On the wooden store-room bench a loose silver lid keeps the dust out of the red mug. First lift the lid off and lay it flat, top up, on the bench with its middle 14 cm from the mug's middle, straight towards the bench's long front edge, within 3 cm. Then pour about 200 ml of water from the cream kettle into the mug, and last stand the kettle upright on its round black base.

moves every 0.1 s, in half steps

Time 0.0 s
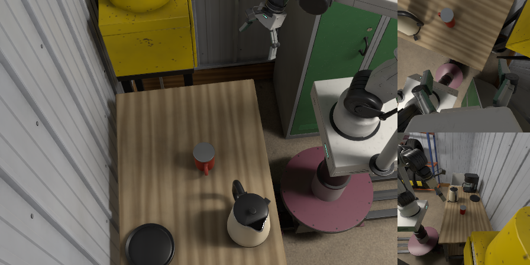C562 R531836508469593479439497579126e665773465

hold
B496500500
B485500500
B471500500
B458500500
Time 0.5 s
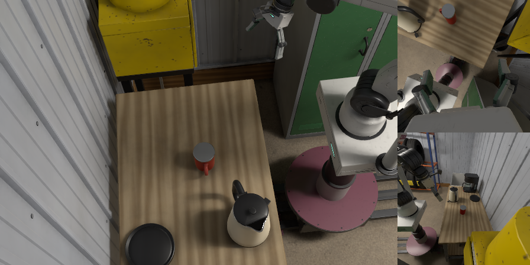C562 R537837509469593479439498579126e671773466

B448500500
B442500500
B440500499
B443500499
B449500500
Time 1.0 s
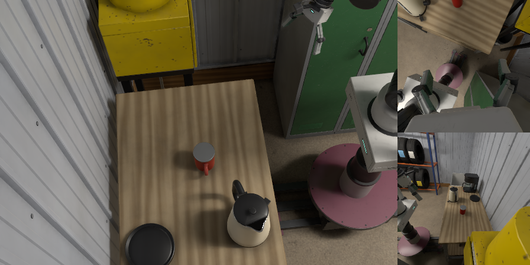C562 R571836513469593479439497579126e702773469

B459500500
B471500500
B486500500
hold
hold
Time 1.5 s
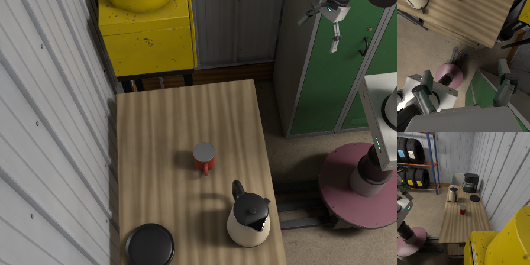C562 R581836514469593479439497579126e715773470

hold
hold
hold
R497502497
R489506491
R474512481500502503500
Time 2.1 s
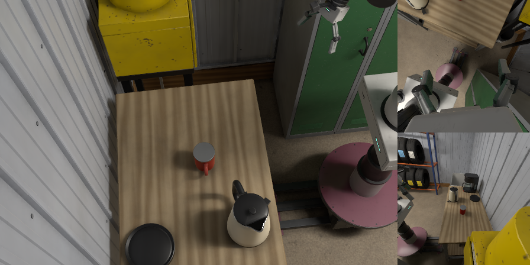C562 R580837513469593479439497579126e715773471

R452520468501504506500
R433528452500506510500
R413536439498508514500
R399544427497510519500
R390546419496512523500
